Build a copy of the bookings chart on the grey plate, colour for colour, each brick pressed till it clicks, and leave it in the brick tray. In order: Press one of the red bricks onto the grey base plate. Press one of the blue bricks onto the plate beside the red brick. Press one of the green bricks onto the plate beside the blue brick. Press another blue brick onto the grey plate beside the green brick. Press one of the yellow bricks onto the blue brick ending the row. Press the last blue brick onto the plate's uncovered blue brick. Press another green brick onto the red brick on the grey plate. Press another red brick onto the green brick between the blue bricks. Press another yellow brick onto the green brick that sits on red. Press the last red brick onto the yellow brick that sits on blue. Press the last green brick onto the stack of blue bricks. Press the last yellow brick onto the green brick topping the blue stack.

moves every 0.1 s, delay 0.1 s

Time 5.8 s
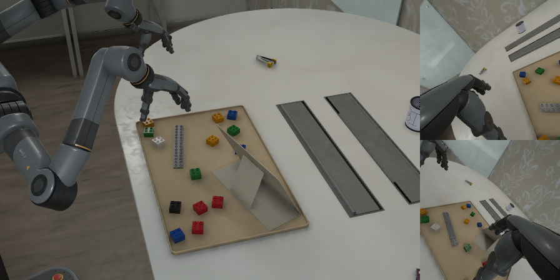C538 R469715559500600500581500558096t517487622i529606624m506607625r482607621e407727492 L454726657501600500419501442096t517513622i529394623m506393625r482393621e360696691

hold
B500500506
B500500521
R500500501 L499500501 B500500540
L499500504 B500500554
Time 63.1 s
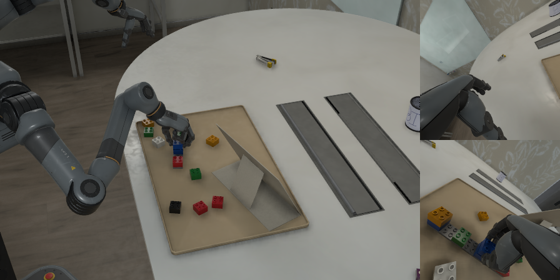C538 R474777602500600502600500503025t516527623i525568625m506568624r487542557e417758520 L437726684500600500432501426096t517513622i529394623m506393625r482393621e338696697

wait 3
R500504500
R500506500
R500508500500500500500
R500510500
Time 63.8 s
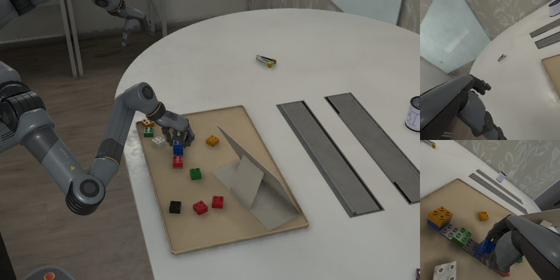C538 R474777602501600502600499503025t516527623i525568625m506568624r487542557e417758520 L437726684501600500432501426096t517513622i529394623m506393625r482393621e338696697

R500510500
hold
hold
R500504500t503519494i499490497m500491497
R500501500t500499500i500499500m500499500
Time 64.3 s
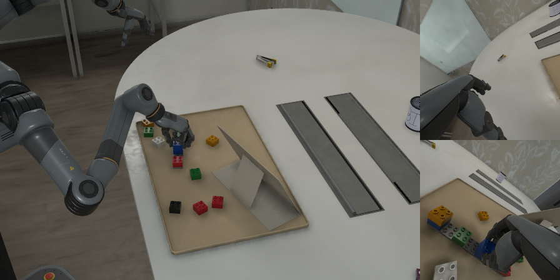C538 R474778602501600502600499502025t516527623i525568625m506569624r487542557e416759519 L437726684501600500432501426096t517513622i529394623m506393625r482393621e338696697

R500500500i500501500m500501500
Rt500499500i500502500m500501500
R499499500t500499500i500502500m500502500
R499497500t500498500i500503500m500503500
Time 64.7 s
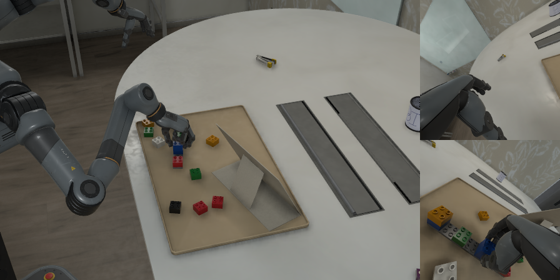C538 R475778602500600502600500503030t516524623i526570625m506570624r487542557e417759520 L437726684500600500432501426096t517513622i529394623m506393625r482393621e338696697

R500490500t500491500i501508500m500509500r500499504
R501484499r500499505
R505480491499499500500i500505500m500505500r500499505
R510480481499496500500r500499506
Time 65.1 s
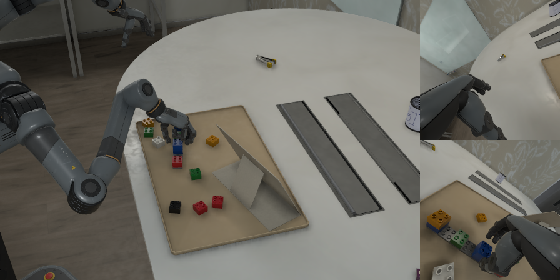C538 R475773601500600502600500503045t516517623i526578625m506579624r487541561e418758520 L437726684500600500432501426096t517513622i529394623m506393625r482393621e338696697

R516485469500492500500m500499500
R520491460500489500500t501500500
R521497457499490500500r500500502
R521502459499493500500e481499485
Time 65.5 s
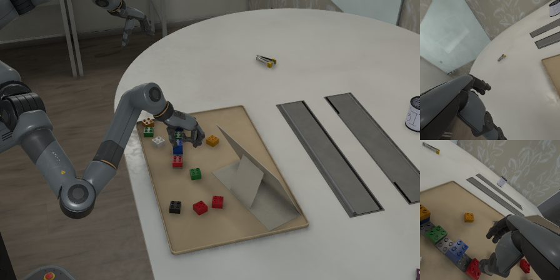C538 R482767587500600501599500516046t517515623i526578625m506578624r487540566e413757515 L437726684500600500432501426096t517513622i529394623m506393625r482393621e338696697

R518505466499495500500
R513507475499497500500
R507509485
R503509493
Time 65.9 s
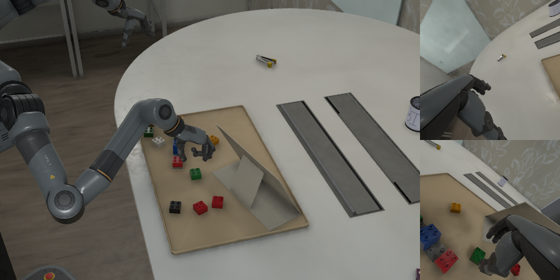C538 R489769573500600500597500522046t517515623i526578625m506578624r487540567e406757510 L437726684500600500432501426096t517513622i529394623m506393625r482393621e338696697

R501507498
R500504500
hold
hold
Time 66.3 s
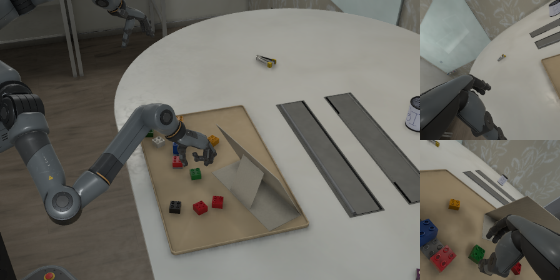C538 R490772572500600500598500522046t517515623i526578625m506578624r487540567e404758509 L437726684500600500432501426096t517513622i529394623m506393625r482393621e338696697

R500500501500499500500
hold
hold
R499504501
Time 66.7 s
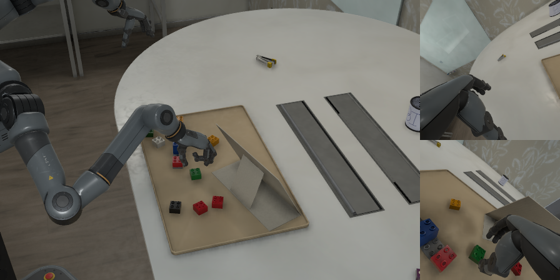C538 R490772573500600500597500523046t517515623i526578625m506578624r487540567e404758509 L437726684500600500432501426096t517513622i529394623m506393625r482393621e338696697

R499509501
R499514501500499500500
R499518501t500503500i500497500m500498500
R499519500t500504500
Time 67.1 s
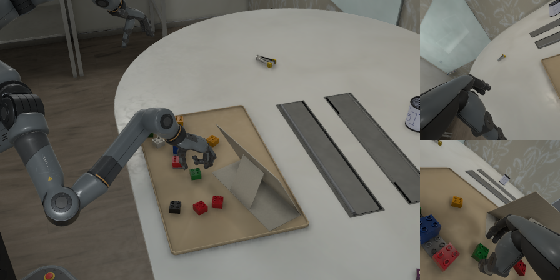C538 R490777573500600500597500524046t517515623i526578625m506578624r487540567e403759509 L437726684500600500432501426096t517513622i529394623m506393625r482393621e338696697

R500517500t501513499i499493499m500494499r500500497
R500512500t500503500i500496500m500496500r500501500
R499506500t500503500i500495500m500496500r500500501
R499502500t499501501i500496501m500496501
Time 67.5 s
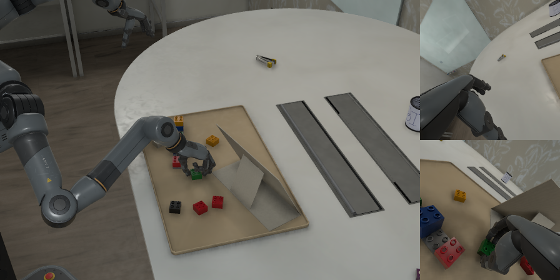C538 R490783573500600500597500524033t517523623i526572625m506573624r487541566e401761509 L437726684500600500432501426096t517513622i529394623m506393625r482393621e338696697

Ri500495500m500496500
Rt500503500i499494500m500495500
Rt500500499i500498500m500495500
R500499500t501514497i499493498m500494498r500500498
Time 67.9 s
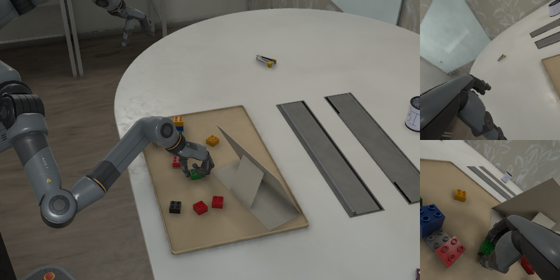C538 R490784573500600500597500524029t517523624i525568625m506569625r487540567e400761509 L437726684500600500432501426096t517513622i529394623m506393625r482393621e338696697

R500492500t503529491i499486496m500489496r500500497
R499484502500501500500t505540484i498481493m500484493
R492476508500505500500m500484493r500500497
R484473514500509500500i498479493m500483493r500500497
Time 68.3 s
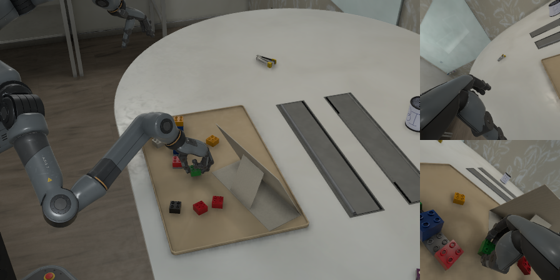C538 R489779574500600500598500522025t516526623i525567625m506568624r487540565e402761510 L437726684500600500432501426096t517513622i529394623m506393625r482393621e338696697

R477476521500512500500r500500497e513495504
R473482525500513500500r500500497
R475493522499509500500
R481503516499505500500m500482492r500500497
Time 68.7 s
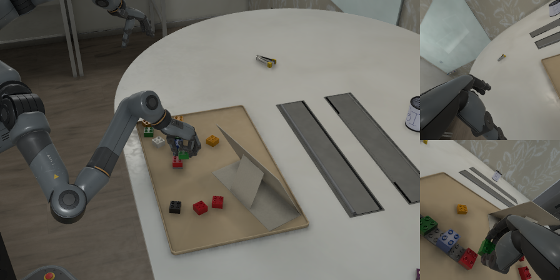C538 R479770583500600500600500505025t517526623i525567625m506568624r487540561e407759512 L437726684500600500432501426096t517513622i529394623m506393625r482393621e338696697

R490508508
R497509502
R499507500r500501498
R500504500
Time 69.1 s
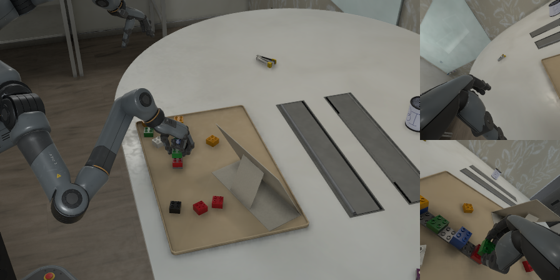C538 R475773586500600500600500502025t517526623i525567625m506568624r487540558e407760513 L437726684500600500432501426096t517513622i529394623m506393625r482393621e338696697

R500502501
Rr500502499
hold
hold
R499503500501500499500
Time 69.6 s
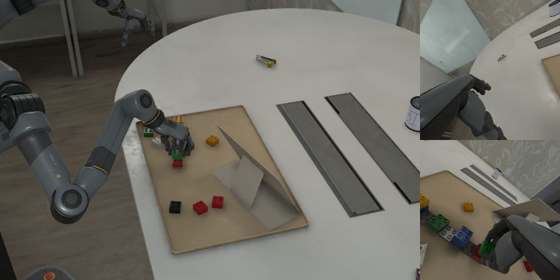C538 R475774586500600500600500502025t517526623i525567625m506568624r486543556e407760513 L437726684500600500432501426096t517513622i529394623m506393625r482393621e338696697

R499506500502501498500
R499506500
R500505500
R500503500
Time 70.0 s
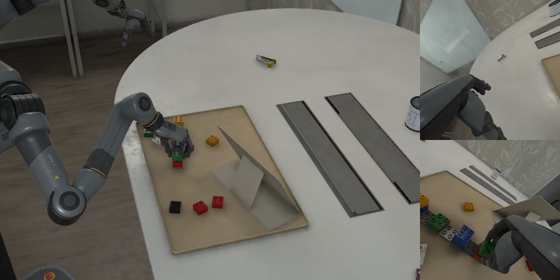C538 R475776586502600501600498501025t517526623i525567625m506568624r486543556e405761512 L437726684500600500432501426096t517513622i529394623m506393625r482393621e338696697

R500502500
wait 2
R501501500
R501500499
hold
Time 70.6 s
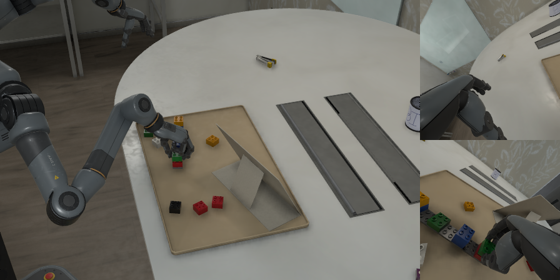C538 R475776586502600501600498501025t517526623i525567625m506568624r486543556e405761512 L437726684501600500432501426096t517513622i529394623m506393625r482393621e338696697

R500501499
R500502500
R500504500
R500506500
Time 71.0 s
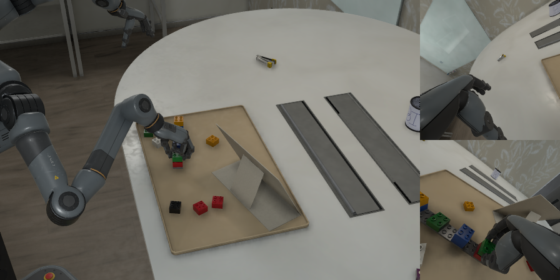C538 R475777586502600501600498501025t517526623i525567625m506568624r486543556e405761512 L437726684500600500432501426096t517513622i529394623m506393625r482393621e338696697

R500507500
R500509500
R500511500
hold
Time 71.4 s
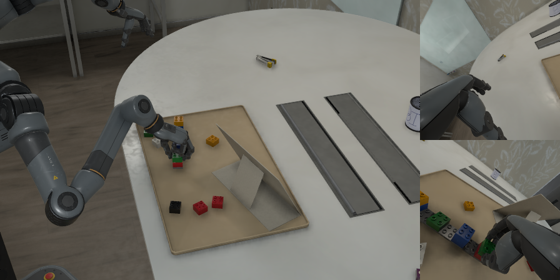C538 R475778586503600501600497501025t517526623i525567625m506568624r486543556e404761512 L437726684501600500432501426096t517513622i529394623m506393625r482393621e338696697

hold
hold
R500504500t504528490i499484495m500486495
R500501500t501510498i500494499m500495499
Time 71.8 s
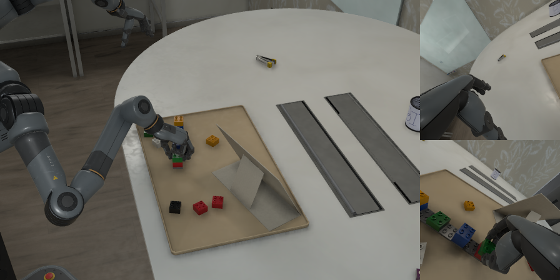C538 R475778586503600502600497501025t517526623i525568625m506568624r486543556e404761512 L437726684501600500432501426096t517513622i529394623m506393625r482393621e338696697

R500500500t500499500i500501500m500501500
Rt500499500
R499499500t500499500i500502500m500502500
R499497500t500499500i500502500m500502500
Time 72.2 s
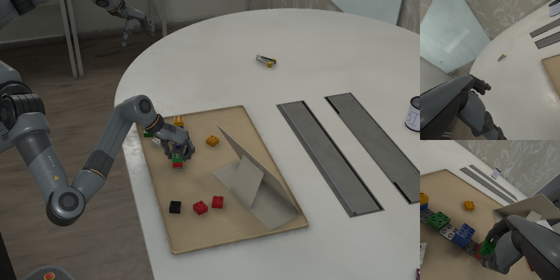C538 R475777586502600501600498501029t516524623i526569625m506570625r486543556e404761512 L437726684500600500432501426096t517513622i529394623m506393625r482393621e338696697

R500489500500499500500t500495500i501506500m500505500r500499502
R502482498t500490500i501509500m500509500r500499505
R509480487500501500500t500492500i501507500m500507500r500499505e504494498
R517483474500502500500t500496500m500503500r500499505e500494495
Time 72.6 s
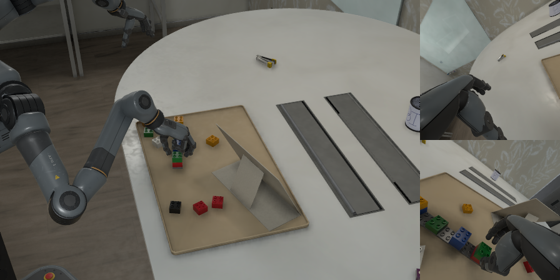C538 R476772585502600501600498502042t516517623i526576625m506576625r487542559e406761512 L437726684500600500432501426096t517513622i529394623m506393625r482393621e338696697

R524488463499503501500r500499505e496496494
R529492457499504501500r500499505e496497495
R532493455500505500500e497496496
R532494455500505500500e500496497
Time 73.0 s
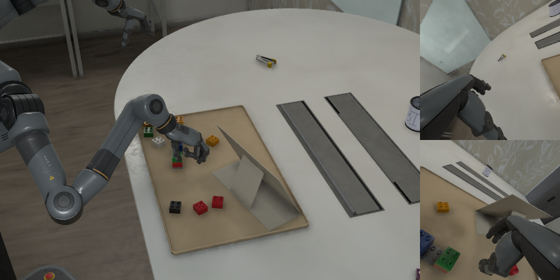C538 R487767569501600501600499497046t516515623i526578625m506578625r487541565e405759510 L437726684501600500432501426096t517513622i529394623m506393625r482393621e338696697

R532498456499504500500e501495497
R531502457499504500500e502495497
R528507461
R523510467500502500500
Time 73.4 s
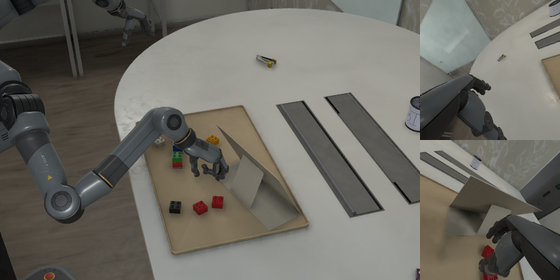C538 R501767549500600501600500491046t516515623i526578625m506578625r487541566e405757509 L437726684501600500432501426096t517513622i529394623m506393625r482393621e338696697

R514511479
R507510490
R502508497
R500505500
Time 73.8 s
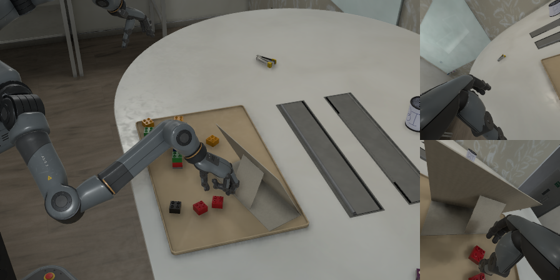C538 R507771541500600501599500489046t516515623i526578625m506578625r487541566e406757509 L437726684500600500432501426096t517513622i529394623m506393625r482393621e338696697

hold
R500501500
hold
hold
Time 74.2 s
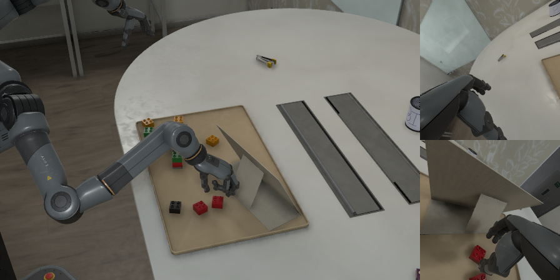C538 R507772541500600501599500489046t516515623i526578625m506578625r487541566e405757509 L437726684500600500432501426096t517513622i529394623m506393625r482393621e338696697

R499504501499500500500
R499509501
R499515500
R500518500t500503500i500497499m500497500
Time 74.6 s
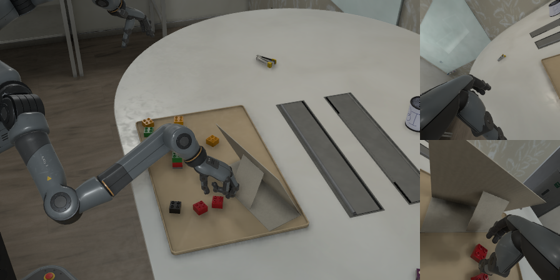C538 R507775542500600500599500489046t516515623i526578625m506578625r487541566e405758509 L437726684500600500432501426096t517513622i529394623m506393625r482393621e338696697

R500518500t501504500m500498500
R500516500t501512499i499493499m500494499r500500498
R499511500t500504500i500496500m500496500r500499500
R499506500t500503500i500496500m500495500r500500501
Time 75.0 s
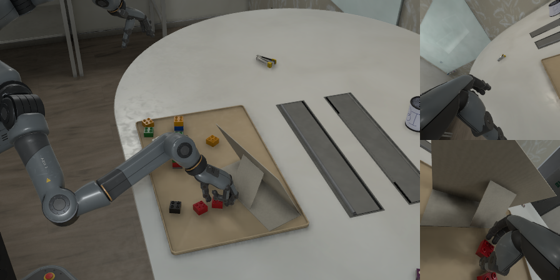C538 R507783542500600500599500489035t517522623i526574624m506574624r487541566e403760510 L437726684500600500432501426096t517513622i529394623m506393625r482393621e338696697

Rt500502500i500496500m500496500
Rt500503500i500496500m500495500
Ri500496500m500495500
Rt500501500i500500501m500499500
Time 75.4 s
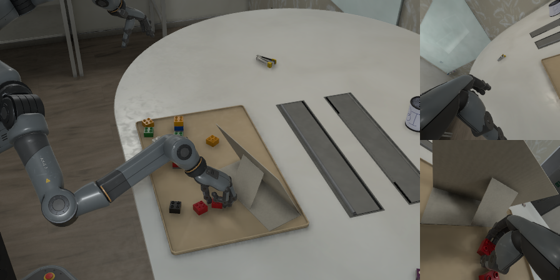C538 R507784541500600500599500489029t517523623i526569624m506569625r487541567e402761510 L437726684500600500432501426096t517513622i529394623m506393625r482393621e338696697

R500499501t501516496i500493498m500494497r500500498
R499492502t503530490i499487496m500488494r500500497
R498484505t504537485i499482494m500483493
R493483516t504535486r500500497e504495499
R487485529t504535486i498481494m500482493r500500497e504497500
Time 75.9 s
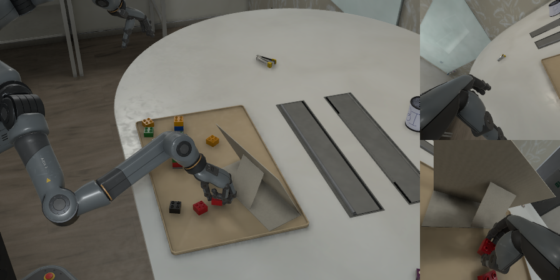C538 R507780543500600500599500489025t517526623i525568624m506568624r487541565e403760510 L437726684500600500432501426096t517513622i529394623m506393625r482393621e338696697

R483487539t505535486e506500504
R481488545500499500500r500500497e510501507
R481489548e513500508
R482489548500499500500e516499511
